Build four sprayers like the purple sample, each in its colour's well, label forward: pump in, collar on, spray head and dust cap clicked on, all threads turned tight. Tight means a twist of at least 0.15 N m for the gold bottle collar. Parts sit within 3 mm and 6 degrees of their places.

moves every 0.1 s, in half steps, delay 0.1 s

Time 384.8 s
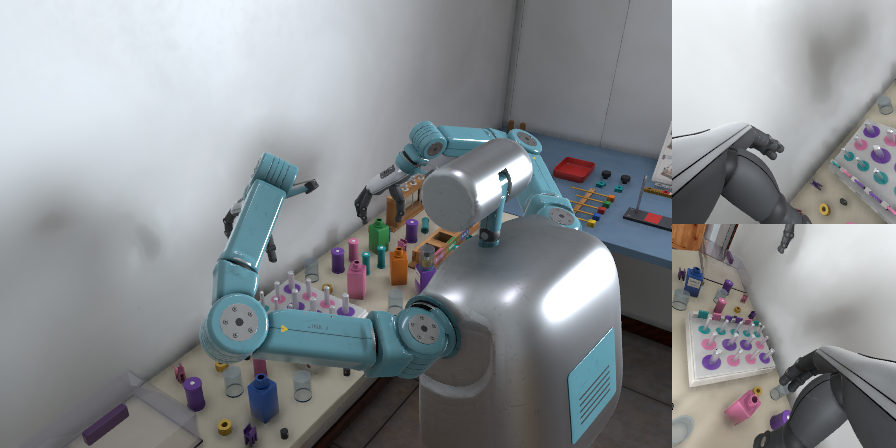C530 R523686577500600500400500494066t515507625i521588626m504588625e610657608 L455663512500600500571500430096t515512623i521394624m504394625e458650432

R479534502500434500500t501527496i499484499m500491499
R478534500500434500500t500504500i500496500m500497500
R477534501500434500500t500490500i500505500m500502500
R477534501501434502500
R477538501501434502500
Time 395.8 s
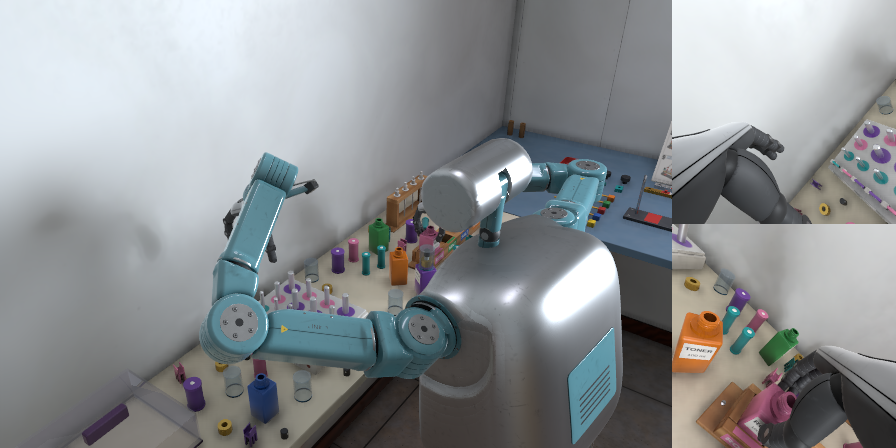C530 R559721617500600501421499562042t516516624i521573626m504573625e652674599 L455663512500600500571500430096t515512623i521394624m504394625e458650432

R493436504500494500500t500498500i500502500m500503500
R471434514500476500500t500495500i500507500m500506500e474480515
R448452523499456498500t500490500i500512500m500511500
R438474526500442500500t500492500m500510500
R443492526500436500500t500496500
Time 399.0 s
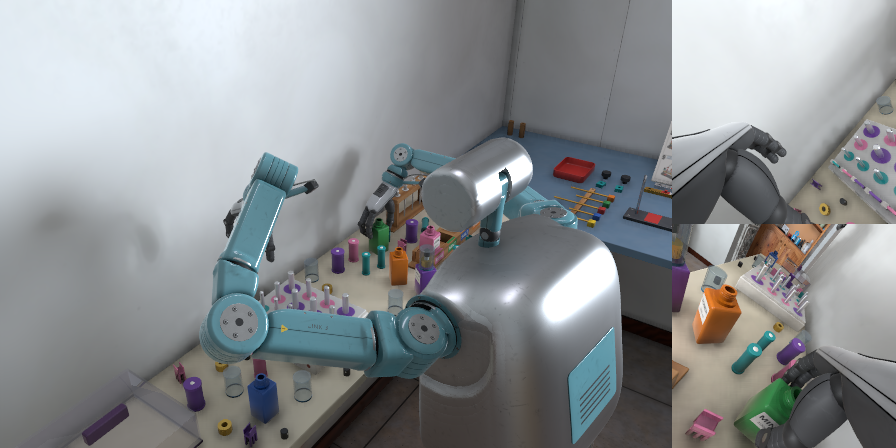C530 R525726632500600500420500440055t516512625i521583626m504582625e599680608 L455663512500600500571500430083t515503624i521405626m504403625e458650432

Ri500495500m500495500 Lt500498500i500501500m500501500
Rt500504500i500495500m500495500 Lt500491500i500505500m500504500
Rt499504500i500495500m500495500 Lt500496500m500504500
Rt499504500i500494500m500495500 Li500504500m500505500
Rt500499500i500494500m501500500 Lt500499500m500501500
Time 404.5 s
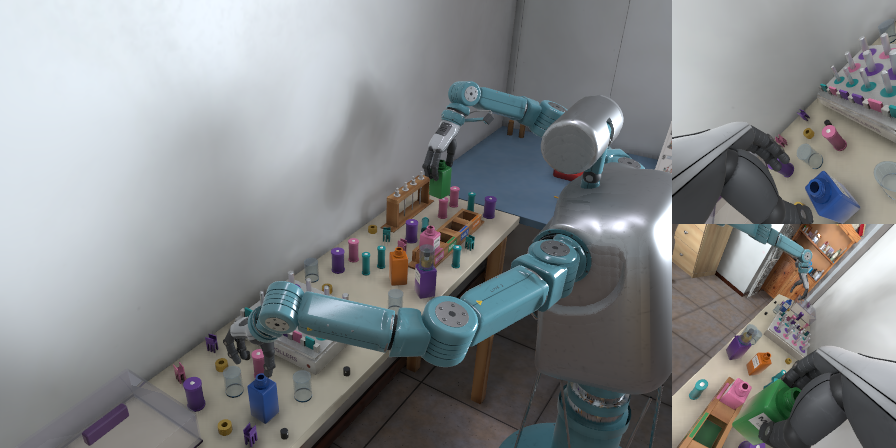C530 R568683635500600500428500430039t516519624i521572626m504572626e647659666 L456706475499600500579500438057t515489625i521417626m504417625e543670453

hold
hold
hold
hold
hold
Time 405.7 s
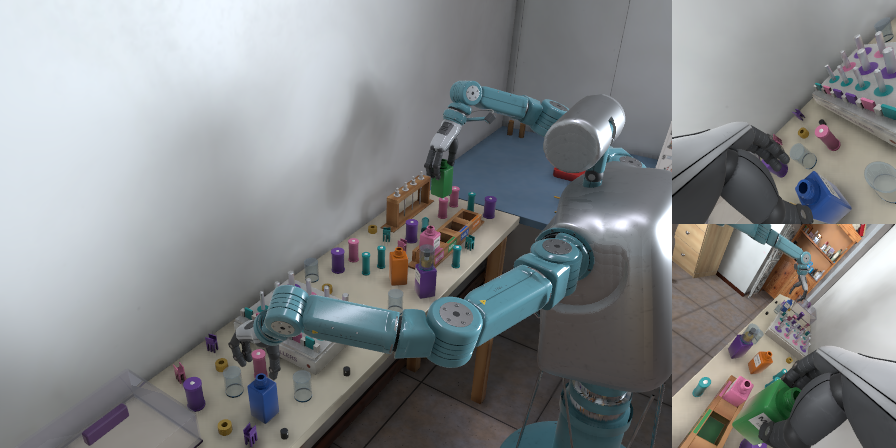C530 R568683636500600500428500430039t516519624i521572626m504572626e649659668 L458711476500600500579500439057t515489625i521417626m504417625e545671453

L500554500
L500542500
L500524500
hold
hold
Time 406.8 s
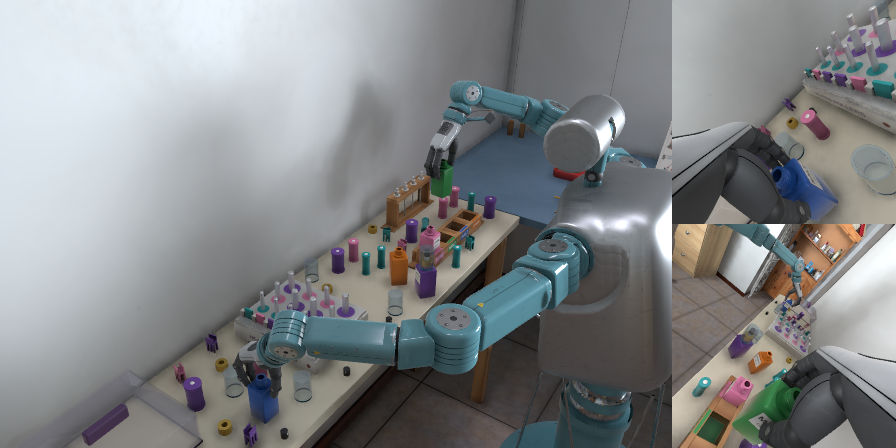C530 R568683636500600500428500430039t516519624i521572626m504572626e649659668 L458723477500600500579500439047t515484625i521422626m504422625e546674453

Lt500496500i500506500m500505500
Lt499500500i500506500m500505500
Lt500497499i500503499m500501499
Lt500489498i500507498m500502499
Lt502480496i500510497m500504498
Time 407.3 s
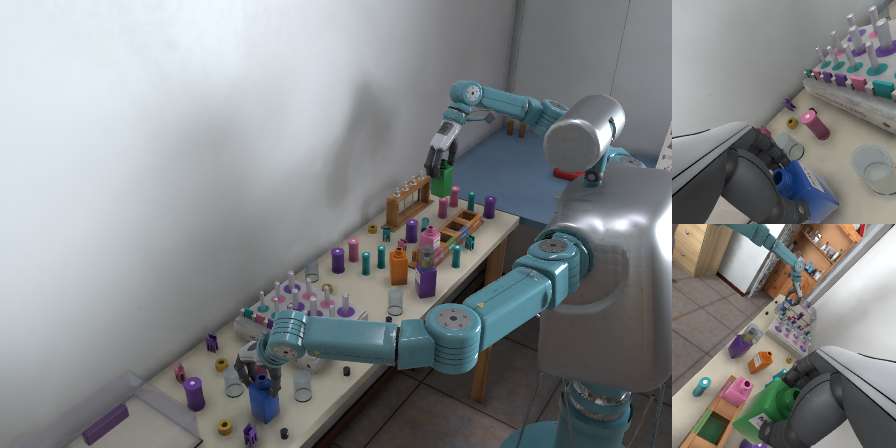C530 R568683636500600500428500430039t516519624i521572626m504572626e649659668 L458723477500600500579500439041t515484624i521428626m504427625e546674453

R500510500499510498500 L503484508t502479496i500512498m500506499
R502526499501526497500 L508452519t502479496i499513498
R503540498499542496500 L517424537i499513497m500507498
R503544498498554494500 L524412554i499514497
R503542498497562492500 L528408563
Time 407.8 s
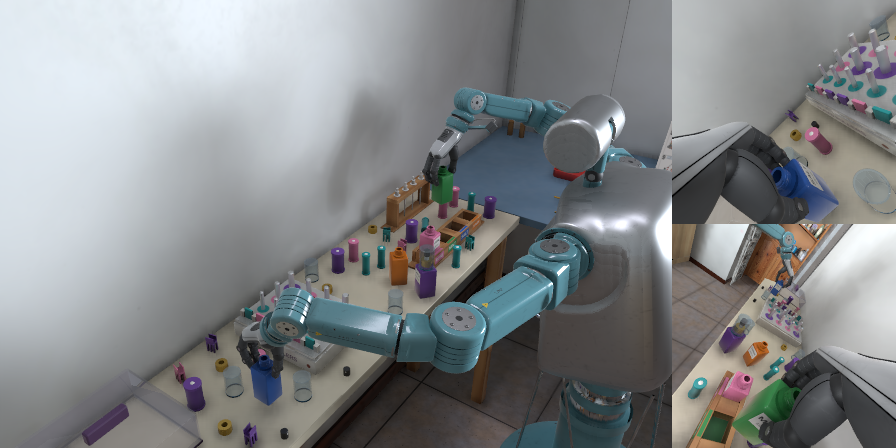C530 R569689635503600499415502448039t516519624i521572626m504572626e652660669 L460712482499600500579500439038t515481624i521428626m504427625e547672452

R502540499496564493500e516486502 L529406565
R501538497496564493500e510488501 L530406567
R502538499494564494500e504490499 L530408567
R502538499493564493500e500496500 L526416562
R504538499492564496500e491500497 L521432551
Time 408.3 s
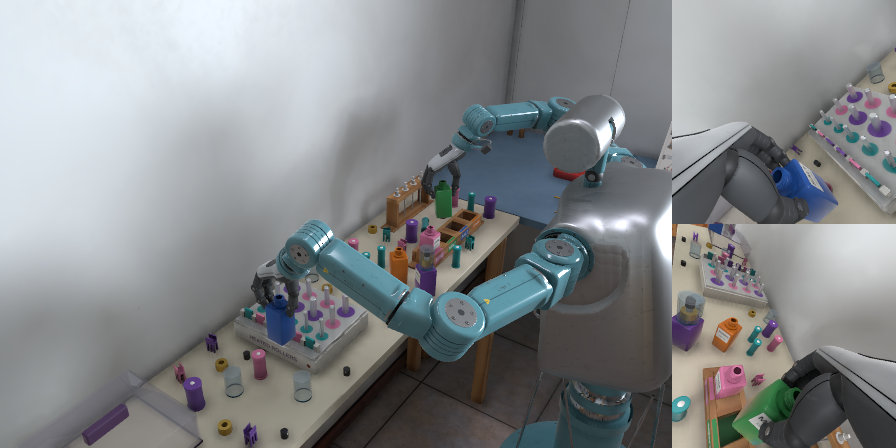C530 R569699635507599492400507503039t516519624i521572626m504572626e656658670 L468688499499600500579500439038t515481624i521428626m504427625e545668454

R503540498492564496500e485502496 L514454532
R503544498492562496500e483506497 L507480514
R503542498493554497500e479506494
R504538499494542499500
R502524499497526499500
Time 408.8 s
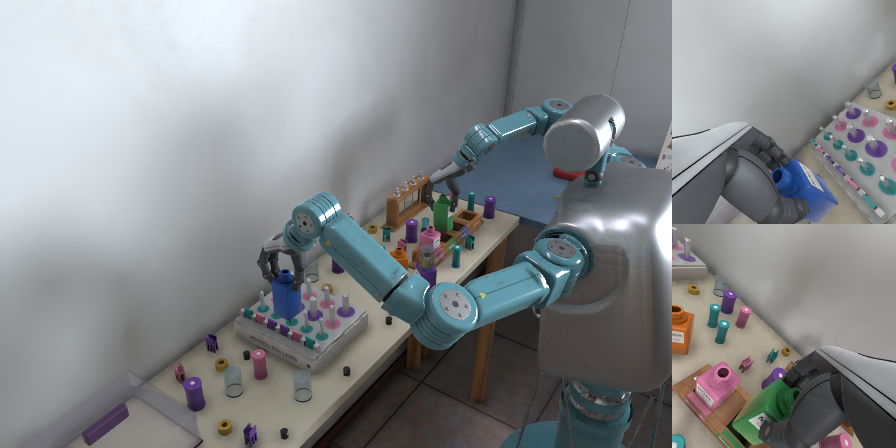C530 R570710634504598483416512553039t516519624i521572626m504572626e652659669 L470680505500600500579500439038t515481624i521428626m504427625e542666458

R502512499
hold
hold
hold
R500502500
R501506502501500502500
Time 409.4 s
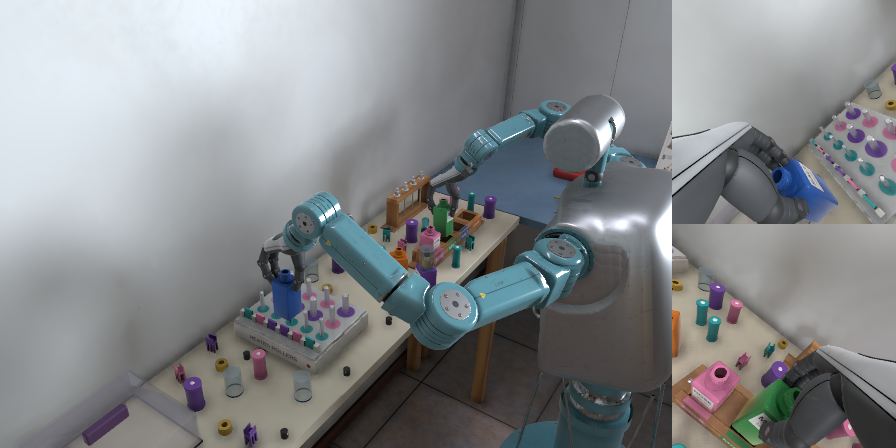C530 R571713634503598482420513559039t516519624i521572626m504572626e651660669 L470680505500600500579500439038t515481624i521428626m504427625e542666458

R501510502t500521495i498487497m501492497
R500510500
R500510500
R499508506
R498504508
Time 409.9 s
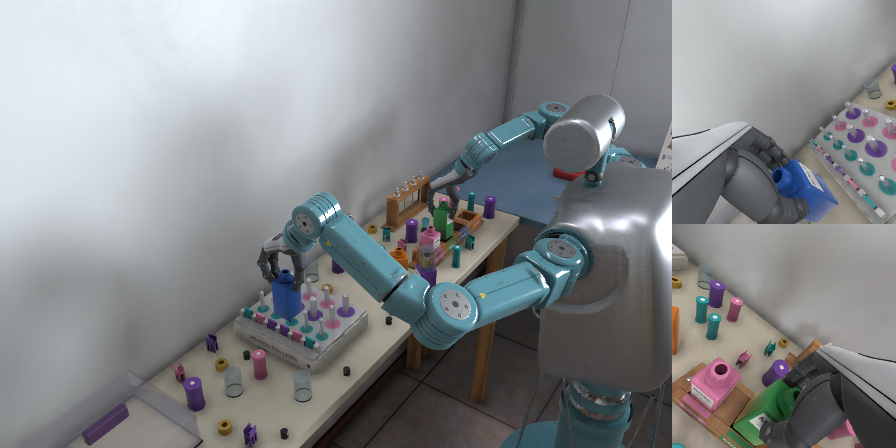C530 R571715634502598482420512559039t515519624i520572625m505572625e651661669 L470680505500600500579500439038t515481624i521428626m504427625e542666458

R498502508
R499502506503498501500
R500504500506500501500
R501508494510500501500
R500510493513500501500 L498500501
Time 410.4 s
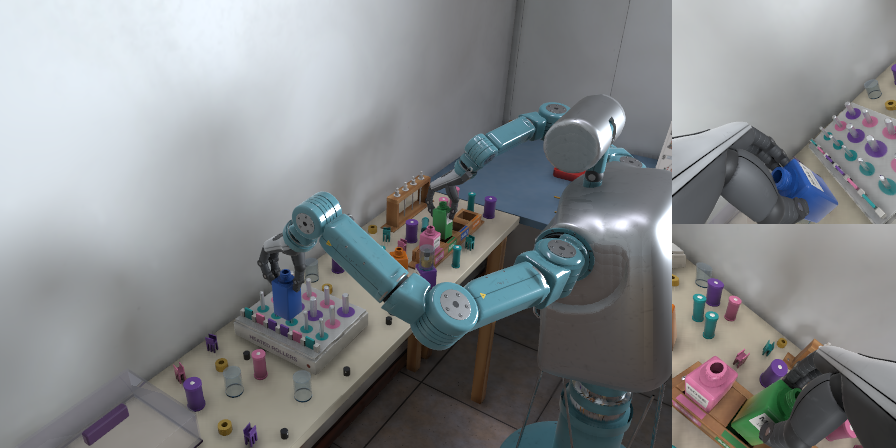C530 R571716635502599485420511559039t515519624i520572625m505572625e651661669 L470680505500600500579500439038t515481624i521428626m504427625e542666458

R500510493511500502500
R500510493511500502500
R500510493508500502500
R500510493508500502500
R501510494508500502500
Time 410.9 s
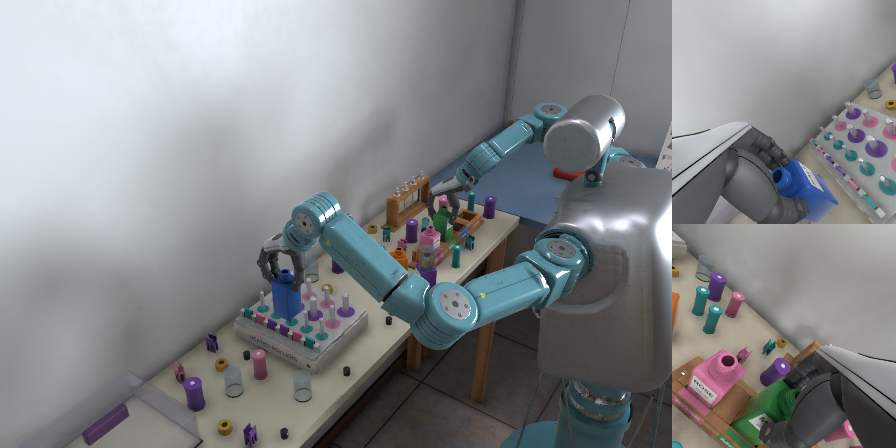C530 R571719633501600493420505560039t515519624i520572625m505572625e648661668 L470680505500600500579500439038t515481624i521428626m504427625e542666458

R501512494508500502500
R501512494507500500500
R501512494507500500500
R499510496506500501500
R501512497e497498499
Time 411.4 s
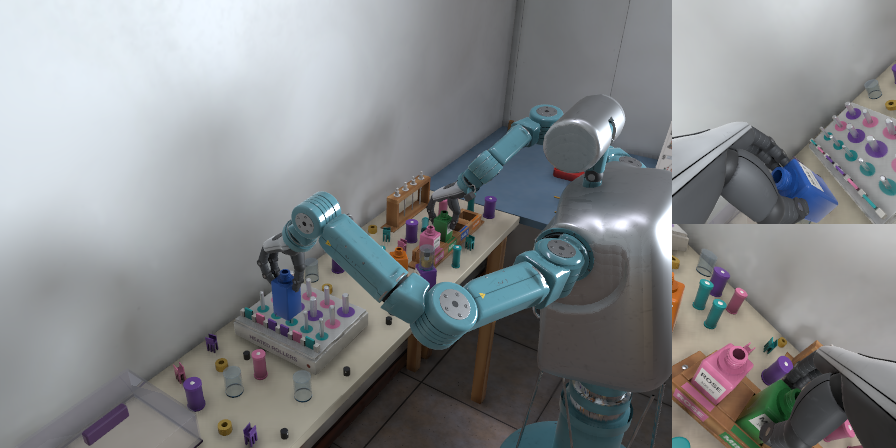C530 R571722632500600500420500560039t515519624i520572625m505572625e645662667 L470680505500600500579500439038t515481624i521428626m504427625e542666458

R502512499
R500510500
R500510500
hold
R500504500
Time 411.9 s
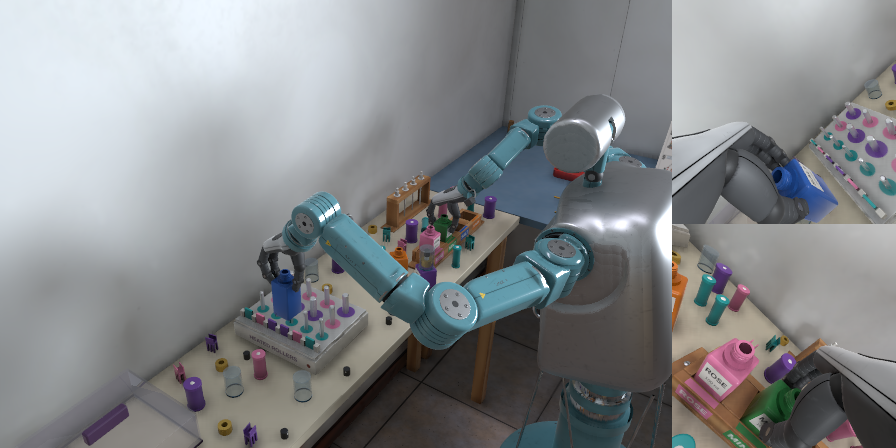C530 R571724632500600501420499560039t515519624i520572625m505572625e644663667 L470680505500600500579500439038t515481624i521428626m504427625e542666458

hold
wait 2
Rt501511498i500494499m500496499
R501500502500502500500t500499500i500499500m500499500
Ri500501500m500501500
R501496502t500499500i500502500m500502500 L502500503
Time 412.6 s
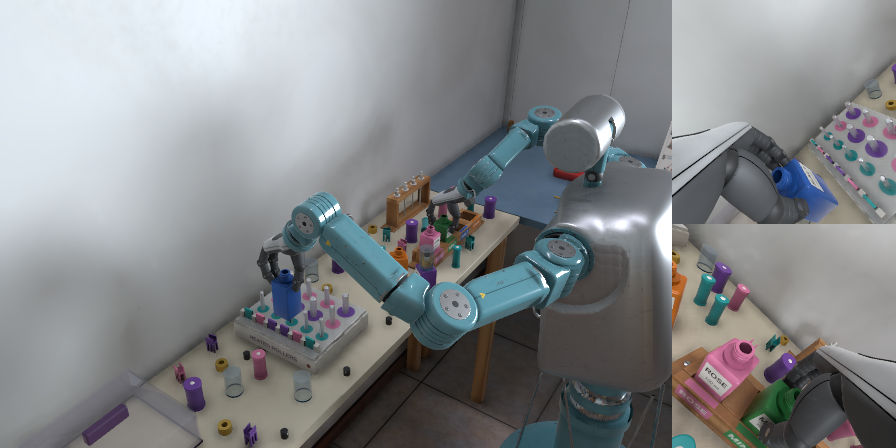C530 R571724632500600501420499560041t515517624i520573626m505573625e644663666 L470680505500600500579500439038t515481624i521428626m504427625e542666458

R503470505t500499500i500502500m500503500 L512500514500502500500
R509442513500498500500t500498500i500503500m500503500 L524502529500506500500
R525438541t500495500i500506500m500505500 L544502552500510500500
R542448571t500497500i501505500e586478525 L560504573500516500500e501498494
R553454587e600484525 L569506586499520503500e501496502
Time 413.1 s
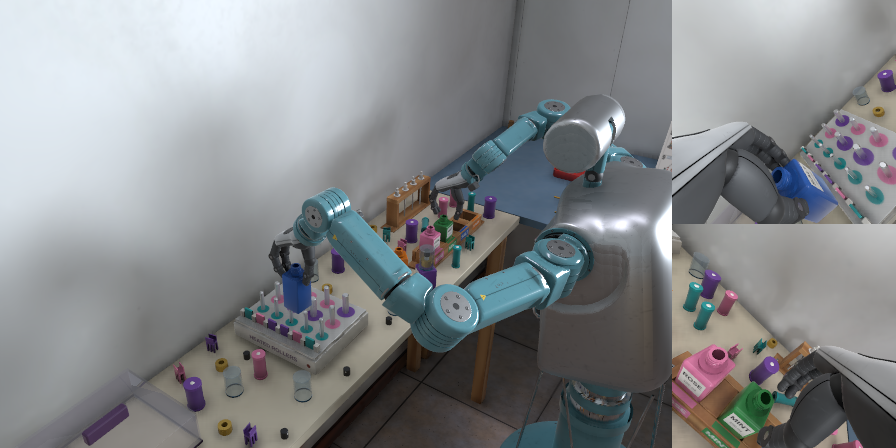C530 R574714638500600501420499560050t515514624i520578626m505578625e650659668 L477680513499600500575500434038t515481624i521428626m504427625e543666457

R556454588e601492519 L572506587499524503500e499498506
R553454587e597502512 L572508587501526502500
R553454587m499501500e590504505 L573506588501528502500
R553456587497500499500e584502500 L573506588501530502500
R551456584 L573504588502532503500
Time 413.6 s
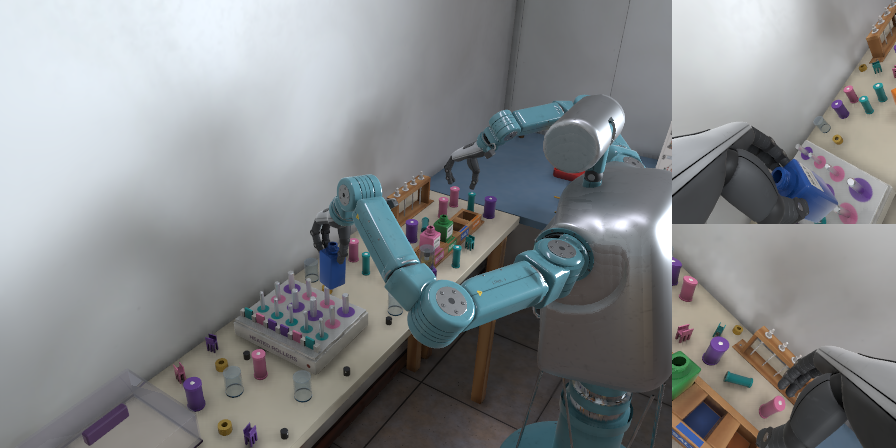C530 R589702661500600500420500559052t515513624i521580626m504580625e676658673 L496682537496600500558502419038t515481624i521428626m504427625e541666459

R545464571 L572506587502532503500
R533474553 L572508587502534503500
R517486529 L572508587502536503500
L572506587502536503500
L572506587504536502500e477492559
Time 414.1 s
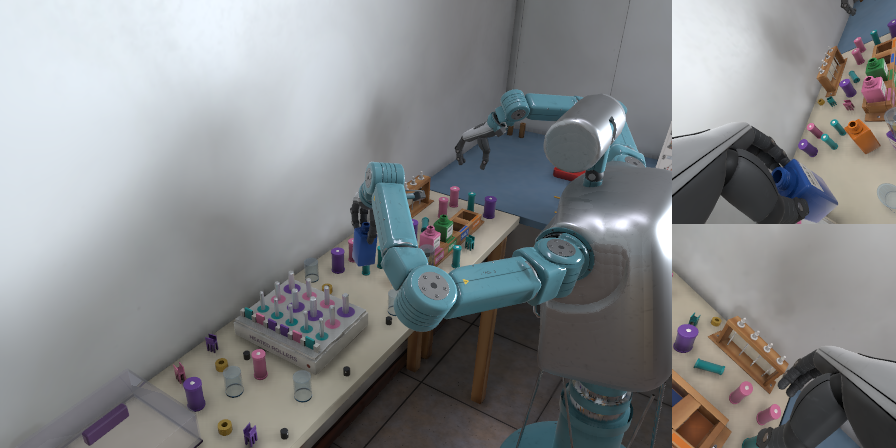C530 R597694675500600499419500559053t515513624i521580626m504581625e689659672 L515684560493600503530505405038t515481624i521428626m504427625e536665469

R500500500 L570506588504536502500e479488562
L572506587504536502500
L572506587504536502500
L572506587504536502500
L572506587504536502500
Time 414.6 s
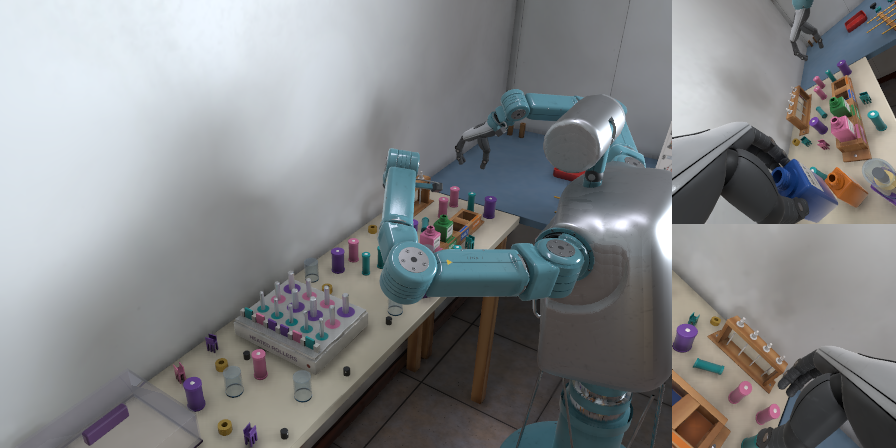C530 R597694675500600500420500559053t515513624i521580626m504581625e689659672 L534685584492599508497508400038t515481624i521428626m504427625e530663486

L572506587504536502500
L572506587504534502500e500496591
L570506588504532502500e507494594
L570506588506530501500e513502595
L572508587506530501500e519506593
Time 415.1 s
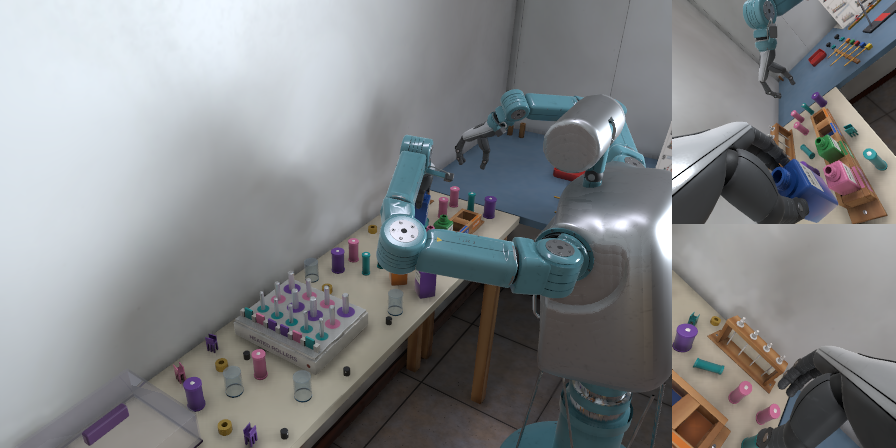C530 R597694675500600500420500559053t515513624i521580626m504581625e689659672 L553687607493599513466510406038t515481624i521428626m504427625e529663511

L572508587506528501500e526504593
L572506587504526502500
L570508588503522501500
L569516586503520501500
L566530581504518499500t502480496m500506499
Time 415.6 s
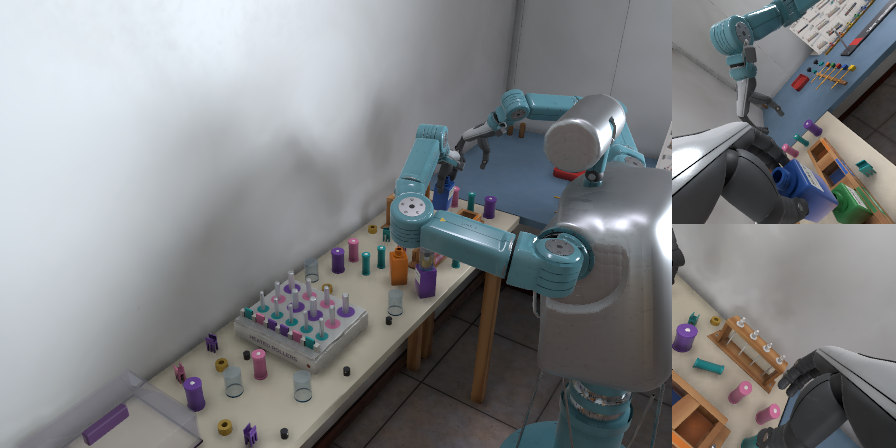C530 R597695675500600500420500559053t515513624i521580626m504581625e689659672 L572689631497599517445512417038t515481624i521428626m504427625e537664536

L555556564e539526563
L539578548503504501500e528534542
L520584527e513538520
L509570511
L503540501
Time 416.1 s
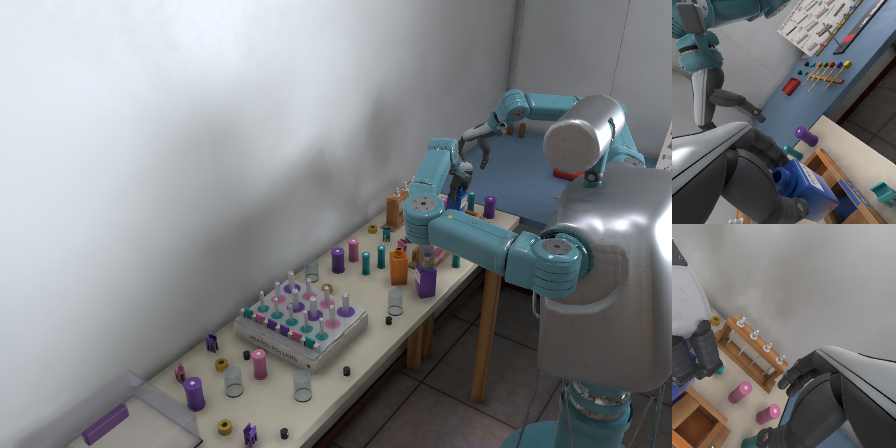C530 R597695675500600500420500559053t515513624i521580626m504581625e689659672 L583706645498598518439513421038t515481624i521428626m504427625e546672551

L500514500
hold
hold
L499500498
L501504497
L502510496501500502500
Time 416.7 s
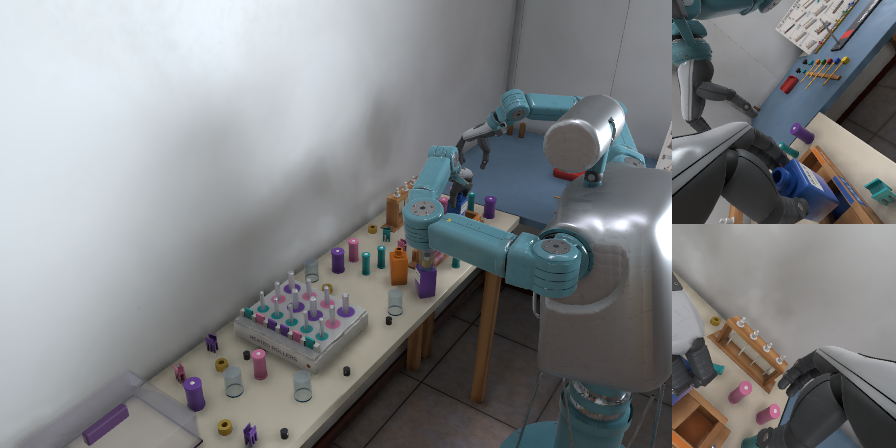C530 R597694675500600500420500559053t515513624i521580626m504581625e689659672 L583709645498598519440513421038t515481624i521428626m504427625e546674551

L502512496
L501510497
L501508497
L501506494
L500504493
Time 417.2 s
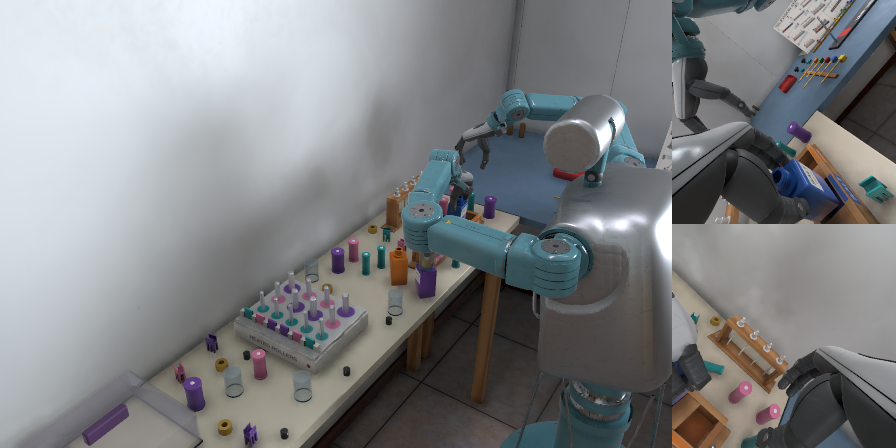C530 R597694675500600500420500559053t515513624i521580626m504581625e689659672 L583712644497598519439513422038t515481624i521428626m504427625e545676550

L500502493
L501502497497498499500
L501506502494498499500
L500508507490500499500
L498508508490500499500
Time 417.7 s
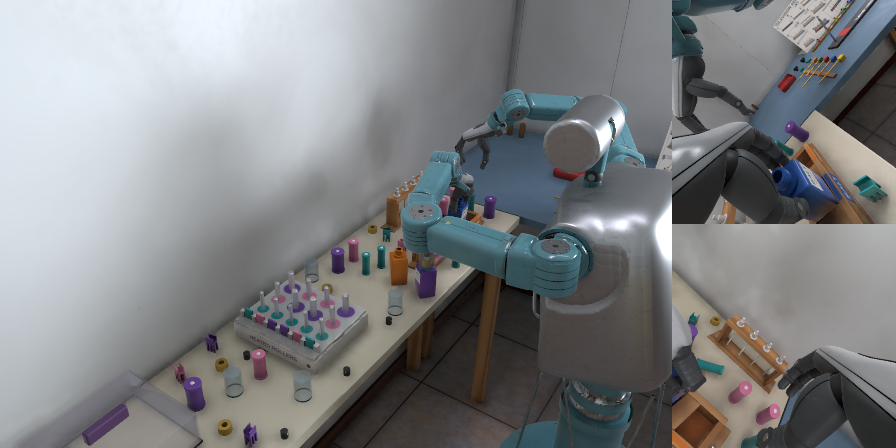C530 R597694675500600500420500559053t515513624i521580626m504581625e689659672 L584713643497598518440512421038t516481624i521428626m504427625e545676550

L498508508490500499500
L498510508490500499500
L498510508492500498500e515492516
L498508508492500498500e514490514
L500508507493500500500e514492514
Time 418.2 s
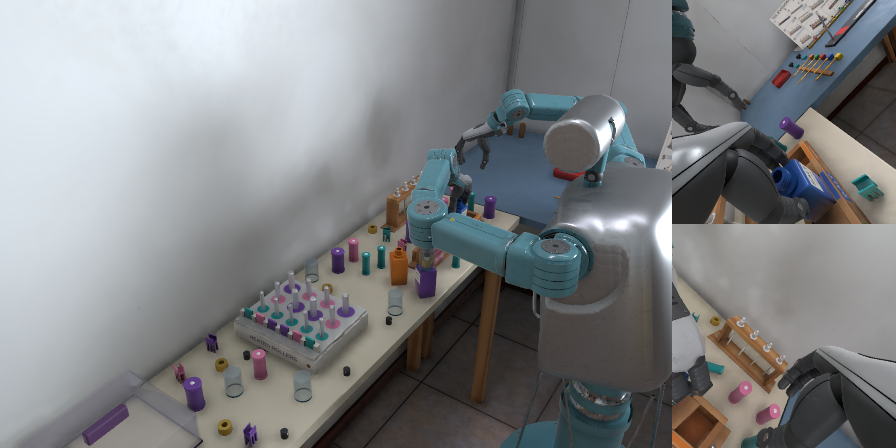C530 R597694675500600500420500559053t515513624i521580626m504581625e689659672 L583716645498600509440506420038t515481624i521428626m504427625e549676554

L499512506493500500500e513496516
L497510507493500500500e513496513
L499510506494500499500e512498511
L499510506494500499500e511498509
L499510503
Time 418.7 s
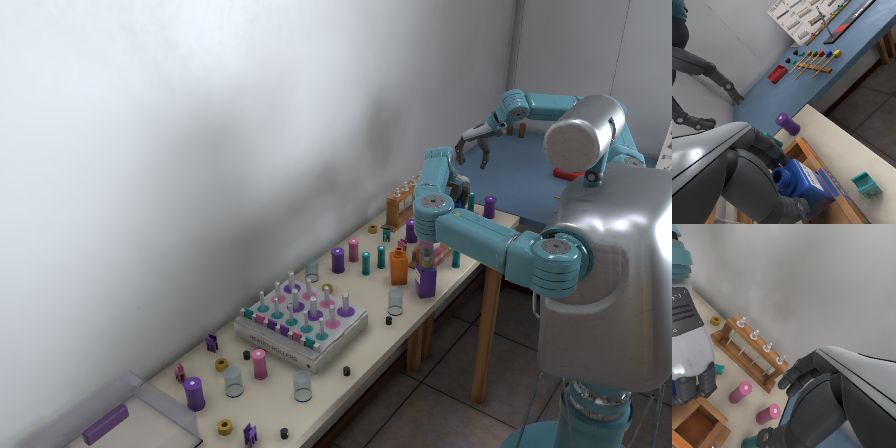C530 R597694675500600500420500559053t515513624i521580626m504581625e689659672 L583718646499600503440502420038t516481624i521428626m504427625e552674558

L501510502
L500510500
L500510500
L500508500
L500506500
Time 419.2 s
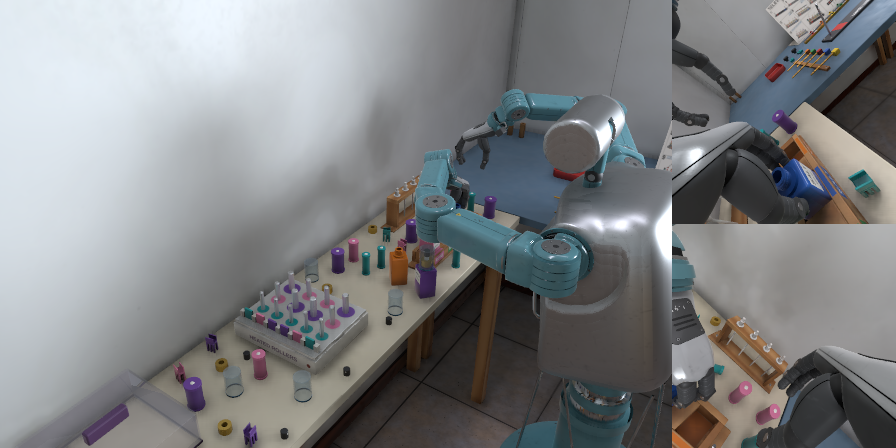C530 R597694675500600500420500559053t515513624i521580626m504581625e689659672 L583721647499600501440501420038t516481624i521428626m504427625e553675559

hold
hold
Rt500497500i500504500m500503500 Lt501486498i500510498m500504499
Rt500495500i500506500m500506500 Lt500496500i500503500m500501500
Lt500501500i500499500m500499500
L500496500500502500500t500501500i500498500m500498500
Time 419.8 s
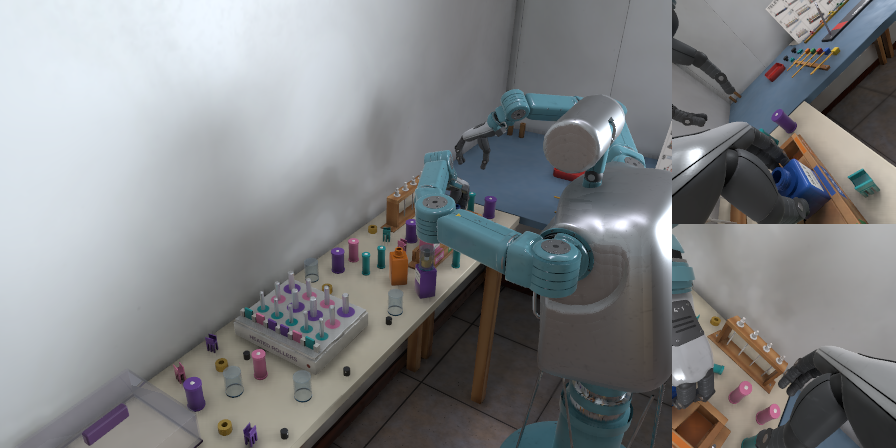C530 R597694675500600500420500559058t515511624i521583626m504583625e689659672 L583721647499600501440501420039t515482625i521427626m504427625e553676559

L499470498t500501500i500498500m500498500
R498500497 L497440495500498500500t500502500i500498500m500498500
R485502481500498500500 L483428471t500506500i500494500m500495500e472452473
R469508461500494500500 L469436442t500504500e450454447
R450512435500488500500 L453458418e436474425
